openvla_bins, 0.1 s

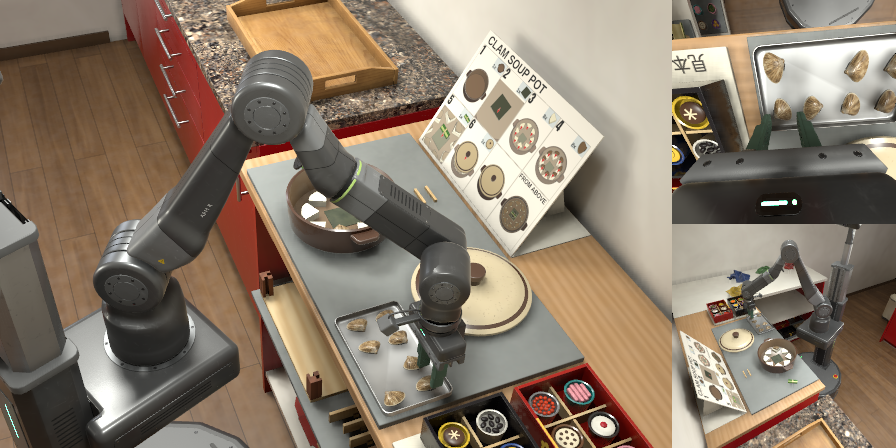R 157 245 1410, -2 74 67, -39 -62 68, 36. Base. Camera 1179, 2 -74 -67

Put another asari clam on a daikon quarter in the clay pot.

128 132 132 128 128 128 83 128 128 128
